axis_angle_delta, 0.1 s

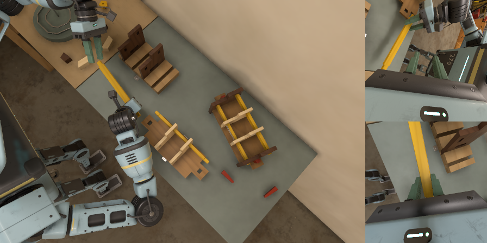R 462 -39 138, 26 49 -83, 95 0 30, 25. L 460 97 330, -40 -61 -68, -70 -28 66, 35. Base. Camera 453 -418 1137, 14 19 -97, 81 -59 0

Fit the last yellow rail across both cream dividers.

right position: 0.8 -2.1 3.9; rotation: 0.18 -0.90 0.39 8.9; gripper: 0.1
left position: 0.0 0.0 0.0; rotation: -0.19 0.21 0.96 0.4
base: 0.0 0.0 0.0
